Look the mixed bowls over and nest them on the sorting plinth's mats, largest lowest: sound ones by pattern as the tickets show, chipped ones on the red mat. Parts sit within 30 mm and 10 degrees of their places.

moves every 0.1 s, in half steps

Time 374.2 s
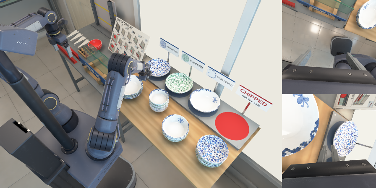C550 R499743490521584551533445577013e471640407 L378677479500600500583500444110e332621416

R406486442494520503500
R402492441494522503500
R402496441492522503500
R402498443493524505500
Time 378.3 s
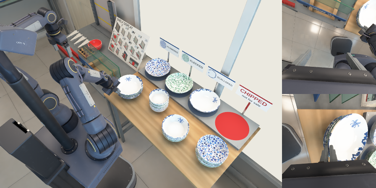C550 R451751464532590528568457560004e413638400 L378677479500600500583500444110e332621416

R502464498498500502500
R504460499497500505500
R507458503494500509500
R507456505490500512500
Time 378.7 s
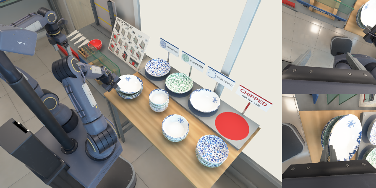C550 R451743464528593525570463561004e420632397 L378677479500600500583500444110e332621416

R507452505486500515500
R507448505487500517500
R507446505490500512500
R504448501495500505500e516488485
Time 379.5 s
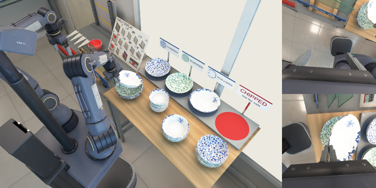C550 R453727465516598514574479564004e433626392 L378677479500600500583500444110e332621416

hold
hold
R502480498504500497500
R504460497
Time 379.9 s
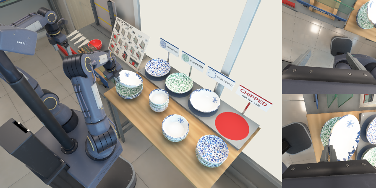C550 R453725465516598514574479564004e433626392 L378677479500600500583500444110e332621416

R515440491
R531430482502502498500
R560436471
R583452463502504498500
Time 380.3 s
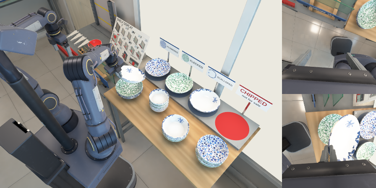C550 R458714463517598514574478563004e438621383 L378677479500600500583500444110e332621416

R594474457502506500500
R599490453502506498500e540490476
R603502453502508498500e538494483
R602510455502508498500e539498489
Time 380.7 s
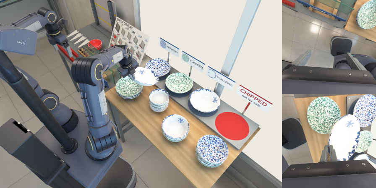C550 R481710453517598514577478560004e448618378 L378677479500600500583500444110e332621416

R598512456502508498500e539500493
R600512455502508498500e538502495
R601512453502508498500
R600512455502508498500
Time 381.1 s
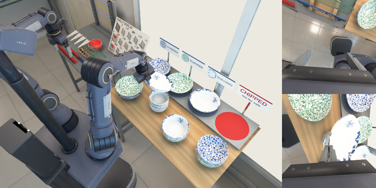C550 R503713443518598513580478555004e457619376 L378677479500600500583500444110e332621416

R598512456501510496500
R602512455501510496500
R602512457502510498500
R602512457502510498500
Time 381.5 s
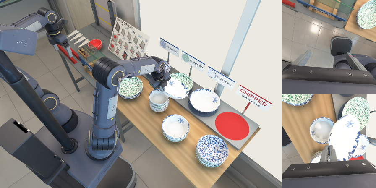C550 R525717434519597512584478549004e467621377 L378677479500600500583500444110e332621416

R598512458501510496500e542518517
R600510455501510496500e542520519
R600510457503508495500e548524516
R598512458503508495500
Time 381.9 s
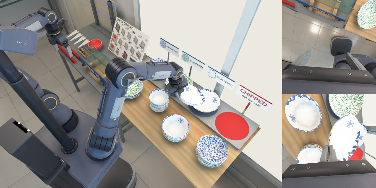C550 R546720425520597511587477544004e477625380 L379677479500600500583500444110e332621416

R600512455501510496500
R598510458502510498500
R600510457502508498500
R600512457501508496500
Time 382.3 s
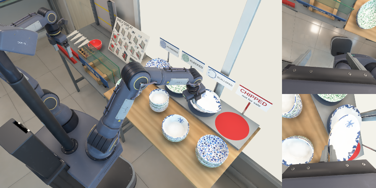C550 R568724415521597510590477538004e491633382 L379677479500600500583500444110e332621416

R598512458501508496500
R596512458501508496500
R598514456501508496500e566564504
R598518458501506496500
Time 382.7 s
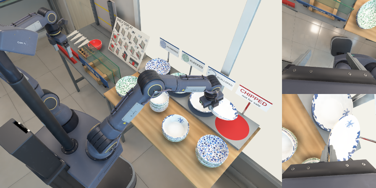C550 R590728406522597509592476532004e505646382 L379677479500600500583500444110e332621416

R596526458501506496500
R591536461501506496500
R562554472503504491500
R533566482504502487500
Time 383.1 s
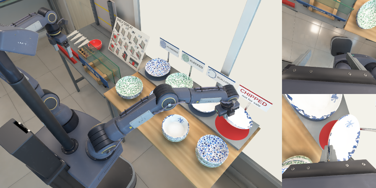C550 R608738398524597509592475529004e518664379 L379677479500600500583500444110e332621416

R504560491506502479500
R487546494509500470500
R479530498511500470500
R479528496509500474500
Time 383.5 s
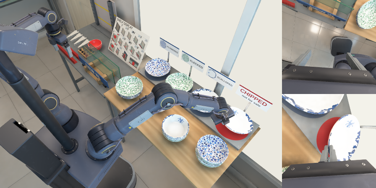C550 R608749396540590514587457526004e516659378 L379677479500600500583500444110e332621416

R484524499506500479500
R487516498505500483500
R492510499504500487500
R493506497504500489500
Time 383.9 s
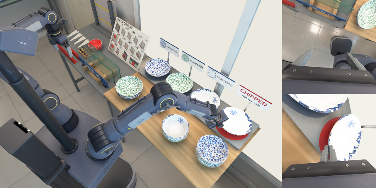C550 R606754396550585517581447525003e515656376 L379677479500600500583500444110e332621416

R496502499503500491500
R498500498499500496510
R498498500
hold
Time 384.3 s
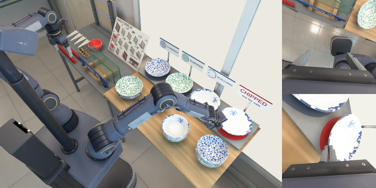C550 R605755396553583517579444525007e515656375 L379677479500600500583500444110e332621416

hold
R498500498502500500500
hold
hold
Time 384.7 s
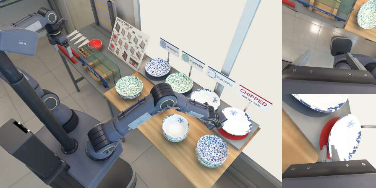C550 R606755396554582518579443524013e515655374 L379677479500600500583500444110e332621416

hold
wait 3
R494498501
hold
hold
